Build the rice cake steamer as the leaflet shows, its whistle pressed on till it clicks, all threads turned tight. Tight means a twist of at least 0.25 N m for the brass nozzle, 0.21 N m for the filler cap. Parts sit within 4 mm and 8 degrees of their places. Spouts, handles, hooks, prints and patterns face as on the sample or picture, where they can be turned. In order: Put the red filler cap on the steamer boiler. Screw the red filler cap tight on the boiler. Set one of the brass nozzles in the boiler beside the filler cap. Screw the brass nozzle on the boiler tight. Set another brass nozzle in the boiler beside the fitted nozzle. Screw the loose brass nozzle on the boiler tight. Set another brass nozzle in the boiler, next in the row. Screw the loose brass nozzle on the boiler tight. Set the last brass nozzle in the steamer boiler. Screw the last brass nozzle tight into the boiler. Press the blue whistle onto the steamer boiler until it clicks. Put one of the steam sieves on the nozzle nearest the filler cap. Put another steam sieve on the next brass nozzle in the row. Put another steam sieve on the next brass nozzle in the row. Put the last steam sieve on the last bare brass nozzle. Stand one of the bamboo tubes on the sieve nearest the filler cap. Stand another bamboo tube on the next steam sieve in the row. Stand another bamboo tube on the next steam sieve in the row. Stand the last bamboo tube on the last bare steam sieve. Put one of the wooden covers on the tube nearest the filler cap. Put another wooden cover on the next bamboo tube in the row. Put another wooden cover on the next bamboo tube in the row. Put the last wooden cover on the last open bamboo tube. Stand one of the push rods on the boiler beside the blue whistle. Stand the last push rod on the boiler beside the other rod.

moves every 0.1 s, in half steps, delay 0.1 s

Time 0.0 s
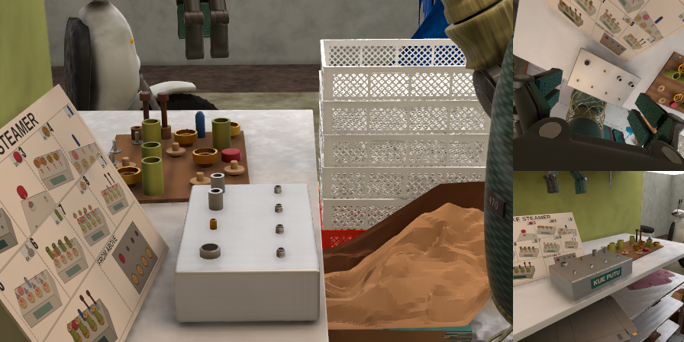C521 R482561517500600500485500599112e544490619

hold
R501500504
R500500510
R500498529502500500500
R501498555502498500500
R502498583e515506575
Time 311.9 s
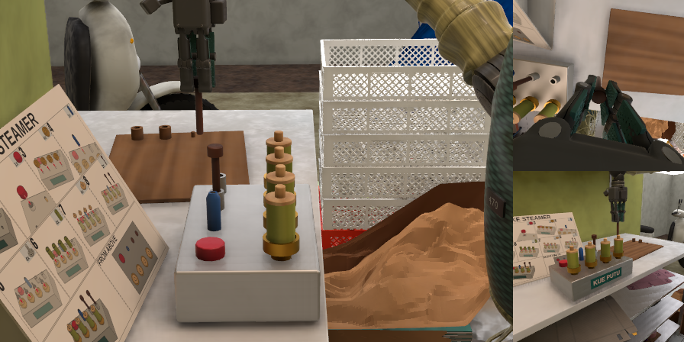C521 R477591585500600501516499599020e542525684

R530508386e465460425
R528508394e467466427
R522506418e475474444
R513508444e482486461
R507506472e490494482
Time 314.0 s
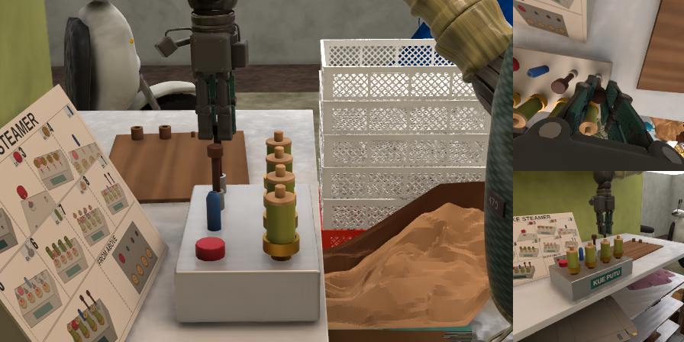C521 R483602559500600500516500599020e532519666

R502514500
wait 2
R500500500
hold
R500500500500500500517
hold
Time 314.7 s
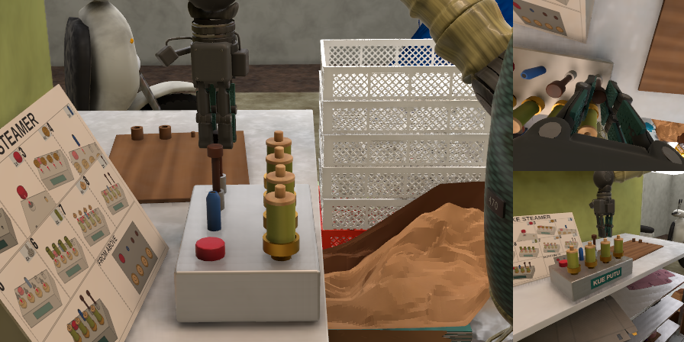C521 R483604559500600500516500599022e531520666

hold
hold
hold
hold
R500494498
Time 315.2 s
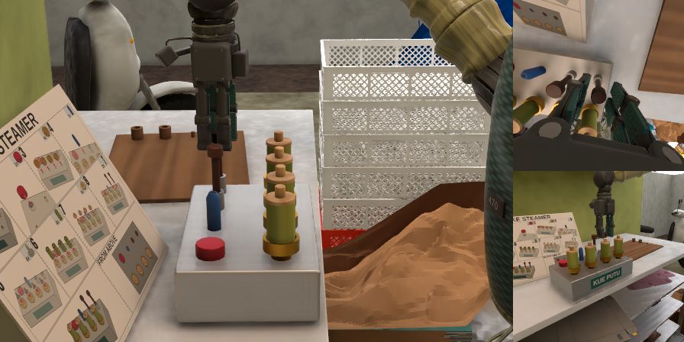C521 R483604559500600500516500599037e531520666

R500486498
R502470500
R502452500500500500540e513488504
R502438500500500500540e515486503
R504432499500500500540e521482502
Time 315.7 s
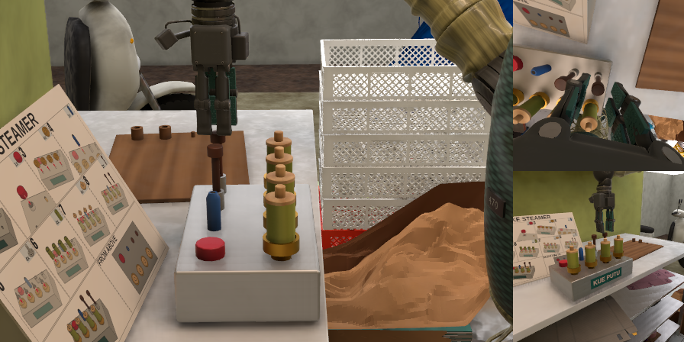C521 R484595559500600500516500599058e534517667

R523428502500500500540e530480506
R542430506502500500532e535480513
R557434509e541480520
R561444508500500500500e541482520
R546464507e530488516
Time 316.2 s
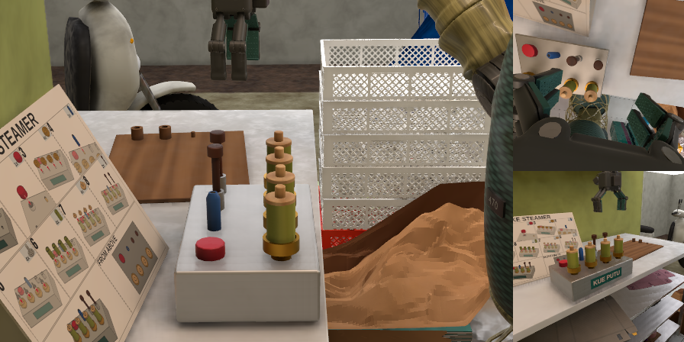C521 R495577561499600500516500599112e544512671

R525482503e514494507
R510494500e504498501
hold
hold
hold
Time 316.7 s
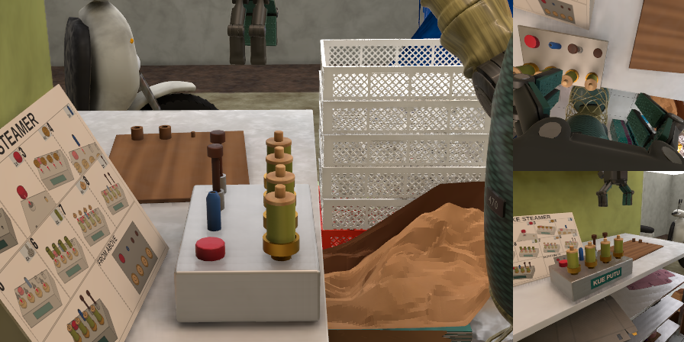C521 R498574562500600500516500599112e546511672

hold
hold
hold
hold
hold
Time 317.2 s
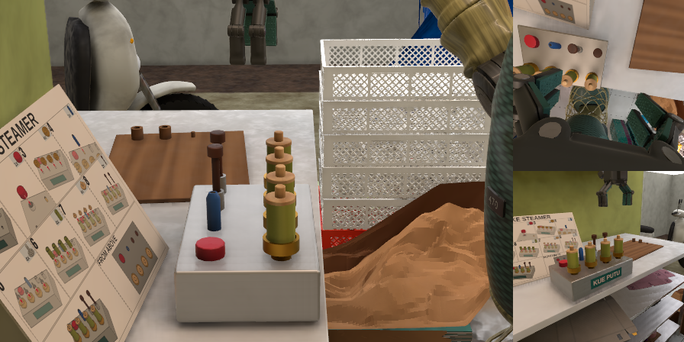C521 R498574562500600500516500599112e546511672

hold
hold
hold
hold
hold
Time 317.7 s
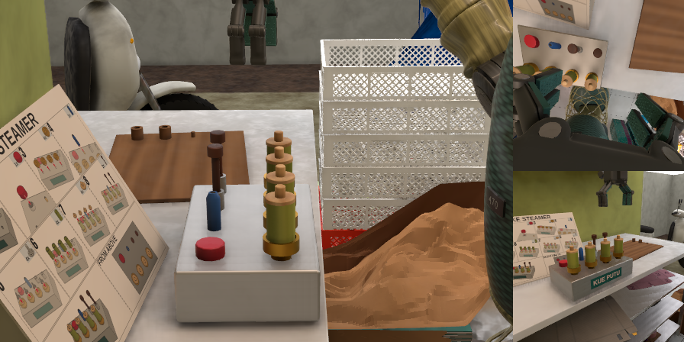C521 R498574562500600500516500599112e546511672

done
